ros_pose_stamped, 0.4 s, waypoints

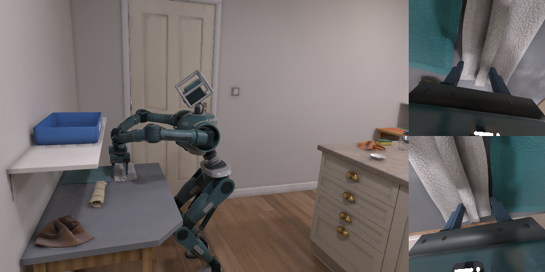R 515 -118 792, 1 2 -100, 100 0 1, 59. L 509 39 792, 0 0 -100, -100 0 0, 58. Base. Camera 567 1673 1426, -32 -92 -24, -95 32 4
right_pose: {position: {x: 0.5149, y: -0.1181, z: 0.7918}, orientation: {x: -0.707, y: -0.708, z: -0.008, w: 0.002}}
right_gripper: {position: 0.0595}
left_pose: {position: {x: 0.5088, y: 0.0386, z: 0.7919}, orientation: {x: 0.706, y: -0.708, z: -0.001, w: 0.000}}
left_gripper: {position: 0.0584}
base: {forward: 0.0000, left: 0.0000, turn_left: 0.000}

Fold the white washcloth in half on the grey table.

right_pose: {position: {x: 0.5104, y: -0.1182, z: 0.7860}, orientation: {x: -0.707, y: -0.708, z: -0.008, w: 0.003}}
right_gripper: {position: 0.0505}
left_pose: {position: {x: 0.5039, y: 0.0392, z: 0.7866}, orientation: {x: 0.707, y: -0.708, z: -0.001, w: 0.000}}
left_gripper: {position: 0.0524}
base: {forward: 0.0000, left: 0.0002, turn_left: 0.000}
